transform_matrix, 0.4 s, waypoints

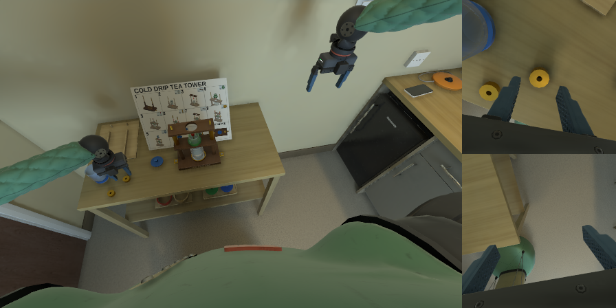R 662 -475 339, 0 0 -100, 0 -100 0, 110. L 600 376 49, 0 0 -100, 25 -97 0, 48. Base. Camera 131 -14 806, 54 -11 -84, -19 -98 0
right matrix: 1.000 0.000 -0.001 0.662 0.000 -1.000 0.002 -0.475 -0.001 -0.002 -1.000 0.339; gripper: 0.110
left matrix: 0.968 0.253 -0.004 0.600 0.253 -0.968 0.000 0.376 -0.004 -0.001 -1.000 0.049; gripper: 0.048
base: 0.000 0.000 0.000

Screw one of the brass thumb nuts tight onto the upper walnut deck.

left matrix: 0.966 0.258 0.000 0.601 0.258 -0.966 0.004 0.375 0.001 -0.004 -1.000 0.016
